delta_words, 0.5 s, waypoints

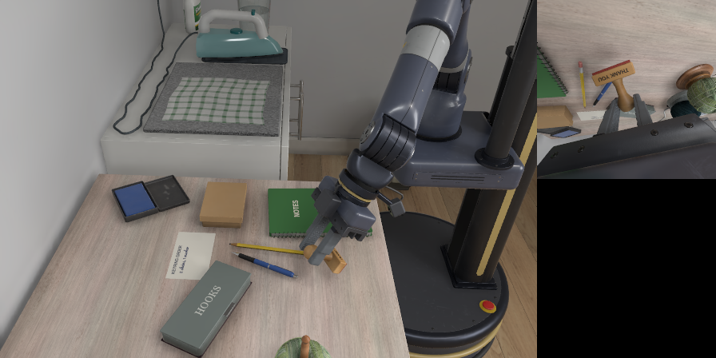R 81 596 609, -49 85 -20, 37 0 -93, 27. Camera 1434, 1 59 81, 100 -1 0

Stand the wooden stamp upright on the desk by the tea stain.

R right 54 up 11 away 1 tipnear 9 cw 10 tipleft 29 close 27
